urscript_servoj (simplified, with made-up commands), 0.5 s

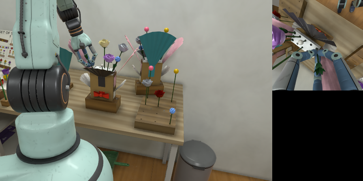R joints 11 15 110 -24 50 -57, 410 -170 208, -6 -33 -94, 47 82 -32, 1, tips 0 -9 145, 6 5 145, -7 4 145. Torso joints 273. Base. Camera -524 -73 570, 83 -31 -47, -31 -95 7
servoj([0.1995, 0.2532, 1.9153, -0.4182, 0.8737, -0.9863])
rq_move(254)
set_thumb([0.000, -0.009, 0.145])
set_index([0.006, 0.005, 0.145])
set_middle([-0.007, 0.004, 0.145])
set_torso([0.273])
set_base([0.000, 0.000, 0.0000])

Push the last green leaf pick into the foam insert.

servoj([0.2038, 0.2630, 1.9218, -0.4267, 0.8562, -0.9790])
rq_move(255)
set_thumb([0.000, -0.001, 0.141])
set_index([-0.001, -0.002, 0.140])
set_middle([0.002, -0.002, 0.139])
